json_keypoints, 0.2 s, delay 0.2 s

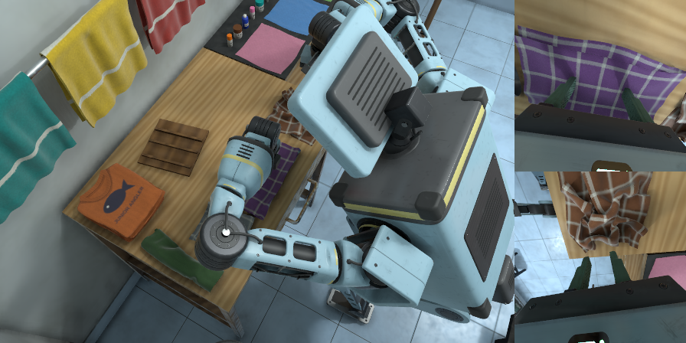R 448 -218 896, -1 0 -100, 99 17 -1, 35. L 455 99 814, 0 0 -100, 4 -100 0, 84. Base. Camera 180 563 1811, 26 -40 -88, -86 -51 -2
{"right": {"points": [448.9, -217.2, 1015.5, 420.9, -222.2, 895.8, 475.1, -212.8, 895.3]}, "left": {"points": [454.3, 98.8, 933.9, 456.8, 46.8, 813.9, 452.6, 151.0, 813.9]}, "base": [0.0, 0.0, 0.000]}

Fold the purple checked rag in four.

{"right": {"points": [449.3, -217.4, 1015.2, 421.2, -222.3, 895.5, 475.4, -213.0, 895.0]}, "left": {"points": [454.2, 98.9, 931.0, 456.6, 50.3, 811.2, 452.8, 146.8, 810.8]}, "base": [0.0, -0.1, 0.000]}
